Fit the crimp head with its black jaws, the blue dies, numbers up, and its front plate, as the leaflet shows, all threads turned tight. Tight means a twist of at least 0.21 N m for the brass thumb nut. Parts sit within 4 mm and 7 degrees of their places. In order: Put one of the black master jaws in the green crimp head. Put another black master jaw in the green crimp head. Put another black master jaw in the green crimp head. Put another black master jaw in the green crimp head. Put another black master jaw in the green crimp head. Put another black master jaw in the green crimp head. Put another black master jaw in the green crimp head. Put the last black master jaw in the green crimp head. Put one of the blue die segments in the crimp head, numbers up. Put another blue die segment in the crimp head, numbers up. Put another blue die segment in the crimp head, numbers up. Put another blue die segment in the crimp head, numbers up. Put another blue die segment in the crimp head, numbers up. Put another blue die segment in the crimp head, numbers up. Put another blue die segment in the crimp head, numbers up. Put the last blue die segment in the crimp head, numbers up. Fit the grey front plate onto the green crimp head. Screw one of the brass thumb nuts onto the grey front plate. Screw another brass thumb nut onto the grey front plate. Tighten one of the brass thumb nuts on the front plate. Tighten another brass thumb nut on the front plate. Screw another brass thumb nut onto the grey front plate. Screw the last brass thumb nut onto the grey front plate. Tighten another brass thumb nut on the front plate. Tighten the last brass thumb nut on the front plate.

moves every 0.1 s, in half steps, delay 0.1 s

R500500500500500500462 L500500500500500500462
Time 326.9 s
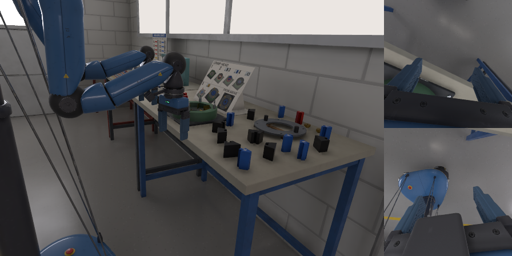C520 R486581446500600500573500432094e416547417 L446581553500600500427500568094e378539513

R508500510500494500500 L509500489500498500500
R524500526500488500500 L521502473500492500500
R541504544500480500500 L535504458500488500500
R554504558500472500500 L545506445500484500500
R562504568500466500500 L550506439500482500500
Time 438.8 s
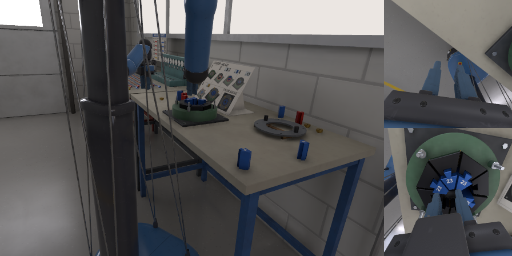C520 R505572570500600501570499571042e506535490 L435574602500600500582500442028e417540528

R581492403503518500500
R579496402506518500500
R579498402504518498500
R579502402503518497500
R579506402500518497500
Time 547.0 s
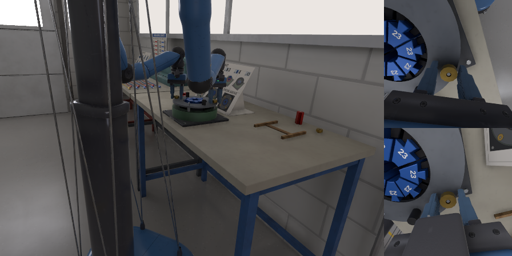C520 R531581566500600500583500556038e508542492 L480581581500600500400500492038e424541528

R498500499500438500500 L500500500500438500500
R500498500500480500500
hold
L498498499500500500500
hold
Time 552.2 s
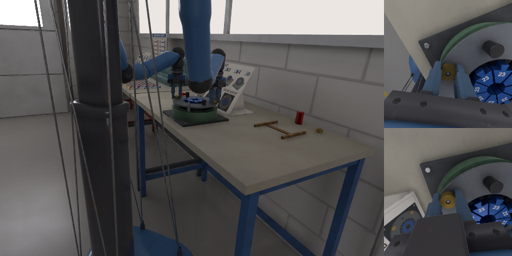C520 R531581566500600500411500455028e508542492 L480581581500600500600500495027e424541528

hold
hold
hold
R499490502 L500490500
R499472502 L503474499500502500500
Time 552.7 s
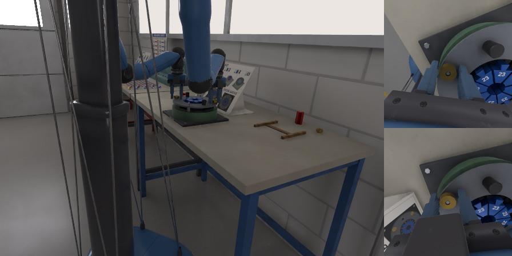C520 R531581566500600500410500456038e508542492 L480581581500600500600500495038e424541528

R511462495503494499500 L507462512501490498500
R532466485504484498500 L511456531501470498500
R555474474504472498510 L518456553500446500510
R578482465505460496500 L525458571499428502500
R598490457503450495500 L530460585500414500500
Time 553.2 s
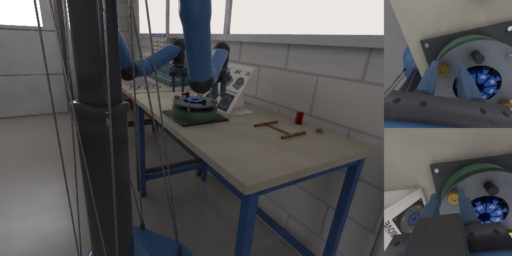C520 R540572562501600503419503442038e511542490 L483570590500600500597500525038e431535538

R611492451501444496500 L532464593500406500500
R616492447498442496500 L530468592500406500500
R617490446496440495500 L528472588502410501500
R617488446496440495500 L524476576502422501500
R619486444495440497500 L518480560503436499500
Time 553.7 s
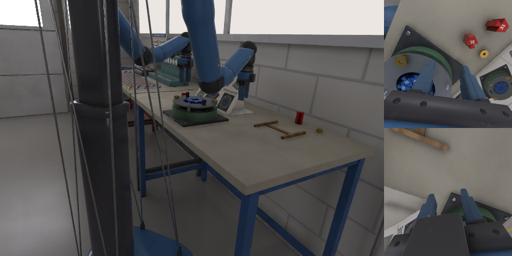C520 R571570548502600504461505408048e523540489 L491562615499600500544501590048e442519557

R617484446495440497500 L512488537501458498500
R617480446494440498500 L506496516
R619480444494440501500
R620480445496440502500
R619480447497440501500
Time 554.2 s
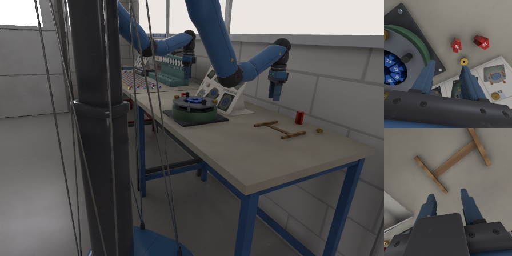C520 R604566533500600501518501402048e543530490 L493560622500600500520500598048e444514561

R618480449498440499500
R612480450498442499500
R603482453499446497500
R586484461499456497500 L498498499
R564488473499468497500
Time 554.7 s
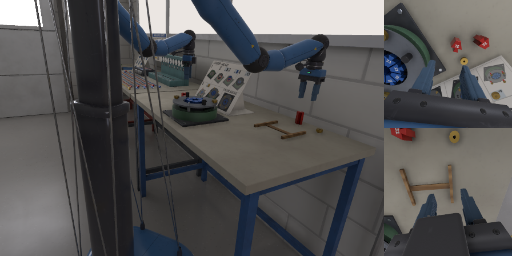C520 R637561518499600500569501427048e564514488 L494559622500600500520500598048e444514561

R539490485499480497500
R516494494
R503498499500498500500
hold
hold
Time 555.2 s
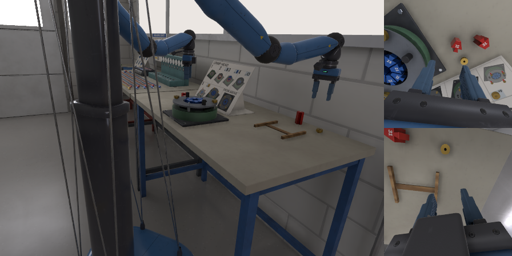C520 R642560516499600500575500434048e568510488 L493559622500600500520500598048e444514560

B502499500
B506498500
B513496500
B519494500
B523492500
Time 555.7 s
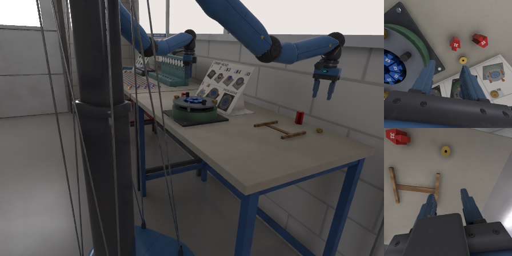C520 R644559518500600500575500434048e571510492 L496559624500600500520500598048e448514565

B525491499
B526492499
B524493500
B519493500
B514495500
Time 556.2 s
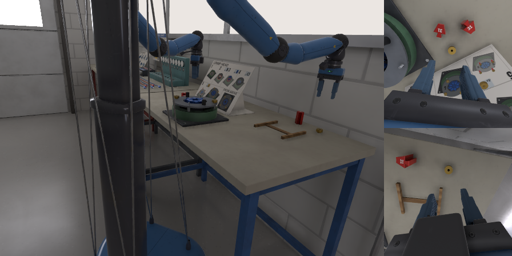C520 R655560530499600500575500434048e581510502 L507560636500600500520500598048e457514575

B508497500
hold
R497496498
hold
hold
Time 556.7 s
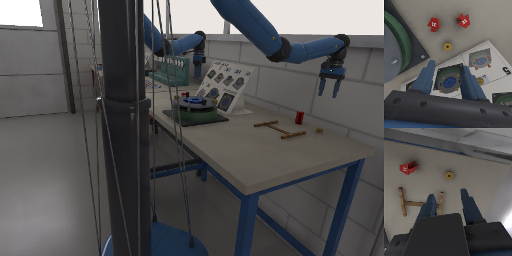C520 R657560531500600500575500434048e582510504 L508559637500600500520500598048e459514576

hold
hold
R500504500 L500504500
R500512500e500514500 L500512500e500514500
R498528499e500530500 L498528499e500530500
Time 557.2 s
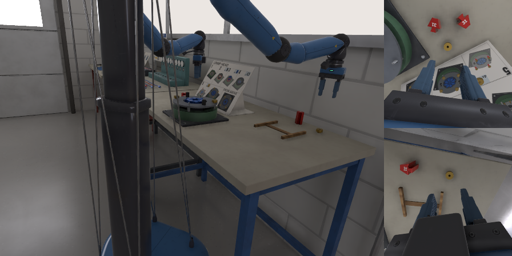C520 R657560532500600500575500434048e582511504 L508560638500600500520500598048e459516576

R498540499e500540500 L498540499e500540500
R500550500e500542500 L500550500e498542499
R502546501e500540500 L502546501e500542500
R500540500e500540500 L500542500e500542500
R500538500e500540500 L500538500e500540500
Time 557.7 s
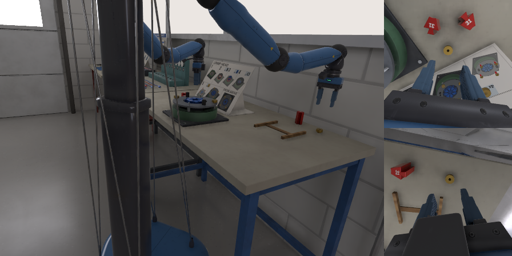C520 R657572532500600500575500434048e582522504 L508572638500600500520500598048e459527576

R498540499e500540500 L498538499e500540500
R498538499e500540500 L498538499e500540500
R500534500e500540500 L500534500e500538500
R500522500e502536501 L500522500e502534501
L500508500
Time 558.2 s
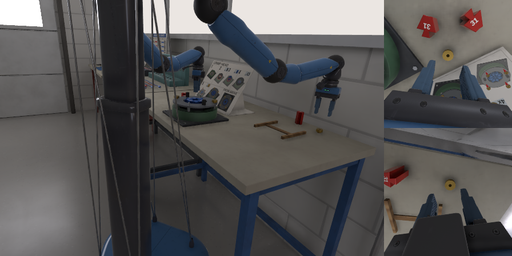C520 R656583532500600500575500434048e582533504 L508583637500600500520500598048e459538576

hold
hold
hold
hold
R499524497 L500522500
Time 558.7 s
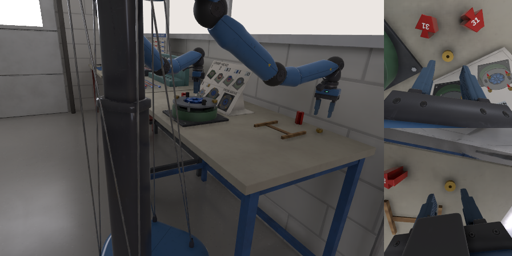C520 R656583532500600500575500434048e582533504 L508583637500600500520500598048e459538576

R499548494 L500546500
R498562492500502500500 L499562497
R498564492 L499566497
R496560492 L498562499
R496552492 L498550499
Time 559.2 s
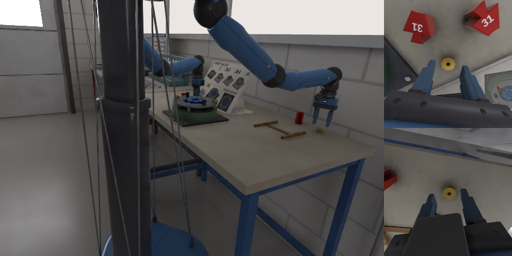C520 R656597530499600500575500433048e581535502 L508597637500600500520500598048e458540575

R498530496 L500528500
L500508500
hold
R500498500500500500470 L498498499500500500470
hold
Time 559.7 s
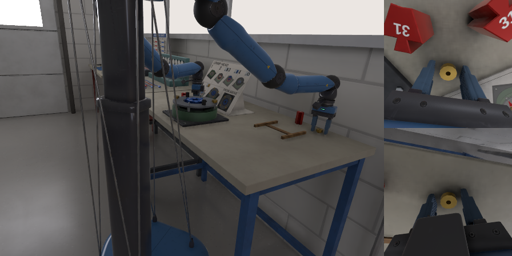C520 R656603529500600500575500433048e581535502 L508603637500600500520500598048e458540575

L500500500
hold
R498500499
hold
R498496499 L500496500
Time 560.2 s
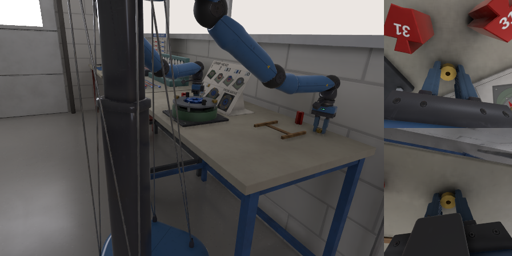C520 R656603529500600500575500433028e581535502 L508603637500600500520500598029e458540575

R501478498 L500476500
R499456502 L500454500
R483438511500498500500 L498438499
R463432523500492500500 L498430499
R441436538500488500500 L498434499
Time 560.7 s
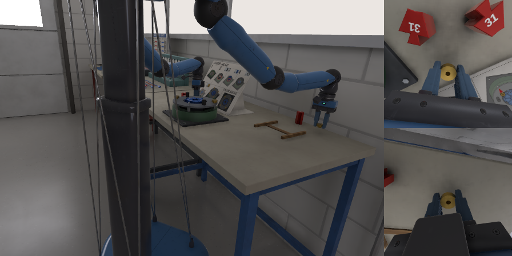C520 R653592531500600500575500434028e578539503 L508592637500600500520500598029e458539575

R426444547500486500500 L498448499
R420460553499484502500 L500472500
R423474552499484502500 L500490500
R438488543502486497500 L500498500
R454496530504490493500
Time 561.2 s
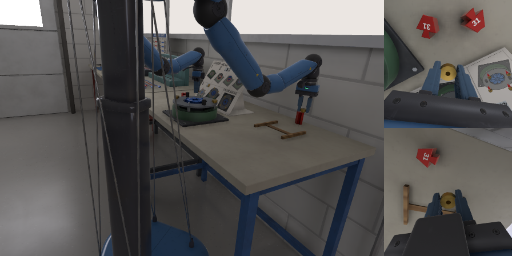C520 R634581544501600500584499446028e565548507 L508583637500600500520500598029e459538576

R474500514
R492500504
hold
hold
R500498500
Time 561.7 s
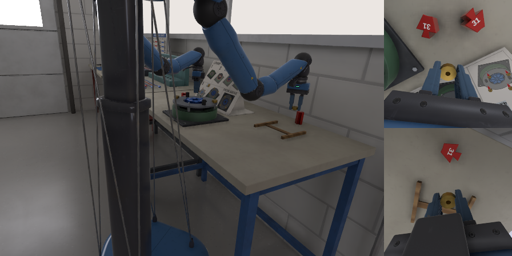C520 R629581547503600502585498448028e563550507 L508583637500600500520500598029e459538576

R500490500e500492500 L498492499e500494500
R498476499e500480500 L498478499e500480500
R498464499e500466500 L498462499e500466500
R498454499e502458501 L500452500e500458500
R500448500e504456501 L500448500e502456501
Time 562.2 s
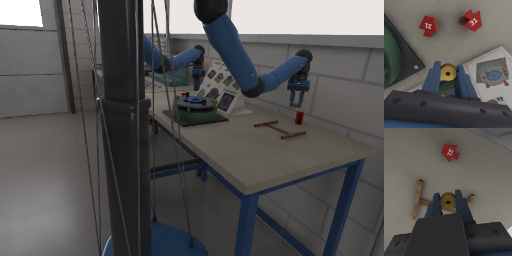C520 R629575547503600502585498448028e563543507 L508577637500600500520500598029e459532576

R500454500e503458499 L500454500e500460500
R498460499e501460498 L500460500e500462500
R498462499e499462497 L498462499e498462499
R500458500e501460498 L498458499e500460500
R501458498e501460498 L500458500e500460500
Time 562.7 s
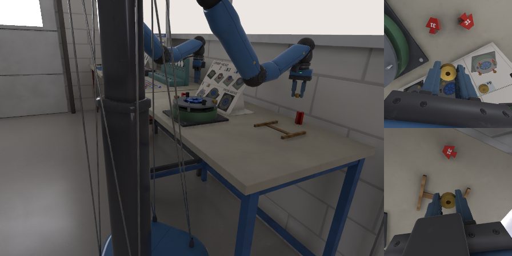C520 R629562547503600502585498448028e563532508 L508565637500600500520500598029e459520576

R499460497e501462498 L500460500e500460500
R498462499e498462499 L498462499e500462500
R500464500e498462499 L498462499e498462499
R500470500e497462498 L500470500e498462499
R498484499e497476498 L500484500e498474499
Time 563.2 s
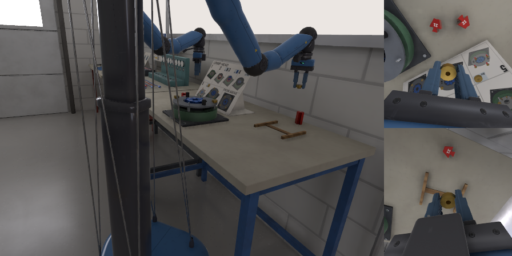C520 R629552547503600502585498448028e563521507 L508554637500600500520500598029e459509576

hold
R500498500
hold
hold
hold
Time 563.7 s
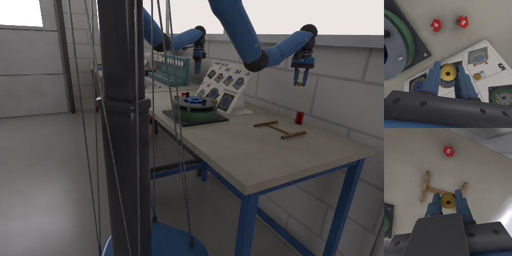C520 R629551547503600502585498448028e563520507 L508553637500600500520500598029e459508576

B500504494
B500516480
B500530463
B501541450
B501546443
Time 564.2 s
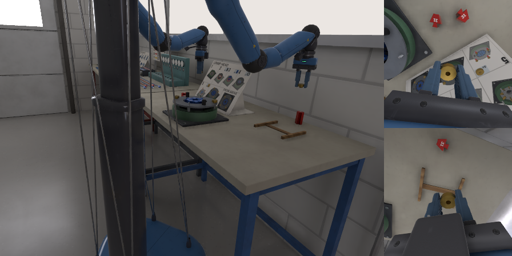C520 R627552536503600502581499441028e555520501 L514553636499600500528500596029e458508580

B501546443
B501539450
B501528463
B500514481
hold
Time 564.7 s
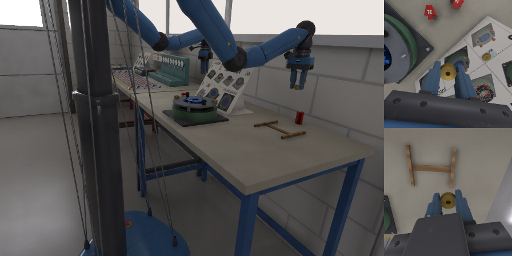C520 R613550515504600501569498428028e540520494 L520553634500600500545500589029e457508587

hold
hold
hold
hold
hold
